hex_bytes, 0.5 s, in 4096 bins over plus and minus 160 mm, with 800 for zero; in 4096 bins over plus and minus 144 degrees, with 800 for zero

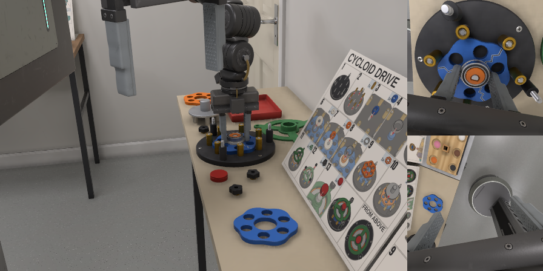R -39 134 505, 0 100 0, -74 0 -68, 110. L 57 474 1123, 0 100 0, 99 0 13, 46. Base. Camera 511, -2 38 92, 100 5 0

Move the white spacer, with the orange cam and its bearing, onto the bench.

8008008008008008000009C18235C7800800800AAD800800800
